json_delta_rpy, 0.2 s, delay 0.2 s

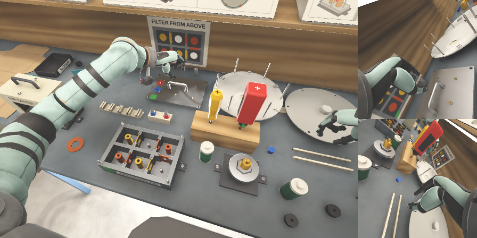R 457 -257 954, 0 0 -100, 46 89 0, 12, tips 12 22 105, 13 57 106, 6 36 62. L 608 180 954, 29 -26 -92, -71 59 -39, 18, tips 13 -18 105, 13 -61 105, 5 -36 62. Base. Head 17 46. Camera 140 23 1349, 56 20 -80, 28 -96 -4

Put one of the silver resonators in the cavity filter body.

{"left": {"position": {"x": 23.8, "y": -7.8, "z": -10.0}, "rotation": {"roll": 1.1, "pitch": 1.4, "yaw": 7.7}}}
